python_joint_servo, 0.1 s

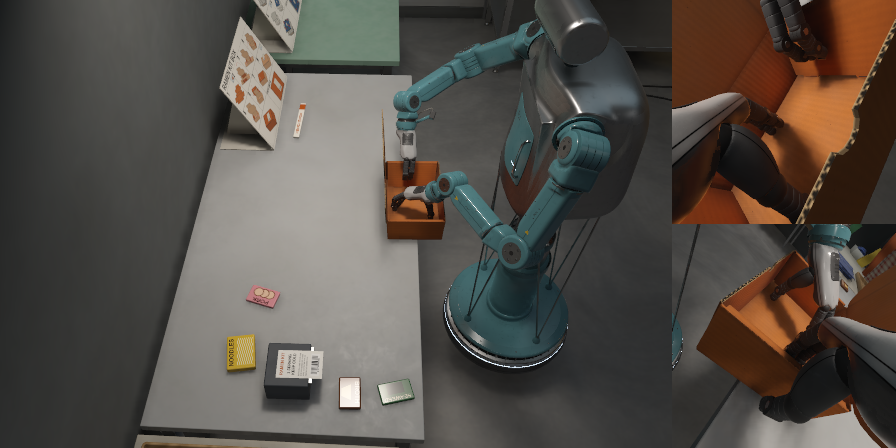R joints 41 38 -56 93 79 -62 -52, 417 -125 48, 0 0 -100, 3 100 1, 43, tips 15 21 124, 21 78 125, 4 79 125. L joints 22 20 -55 105 5 -66 34, 404 33 16, 3 0 -100, -89 45 -3, 96, tips 15 11 123, 21 -106 124, 4 -107 126. Torso joints 367. Base. Camera 575 1351 1485, 4 -65 -76, -100 -3 -2
right.servo_j([0.718, 0.655, -0.975, 1.624, 1.373, -1.090, -0.913])
right.gripper.move(0.043)
right.move_thumb(0.015, 0.021, 0.124)
right.move_index(0.021, 0.078, 0.125)
right.move_middle(0.004, 0.079, 0.125)
left.servo_j([0.389, 0.352, -0.968, 1.841, 0.085, -1.148, 0.590])
left.gripper.move(0.096)
left.move_thumb(0.015, 0.011, 0.123)
left.move_index(0.021, -0.106, 0.124)
left.move_middle(0.004, -0.107, 0.126)
torso.move(0.367)
base.move(0.000, 0.000, 0.000)

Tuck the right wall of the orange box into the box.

right.servo_j([0.715, 0.644, -0.979, 1.598, 1.369, -1.085, -0.929])
right.gripper.move(0.038)
right.move_thumb(0.015, 0.025, 0.124)
right.move_middle(0.004, 0.078, 0.125)
left.servo_j([0.401, 0.342, -0.973, 1.792, 0.133, -1.179, 0.575])
left.gripper.move(0.086)
left.move_thumb(0.015, 0.009, 0.123)
left.move_index(0.021, -0.105, 0.125)
left.move_middle(0.003, -0.089, 0.129)
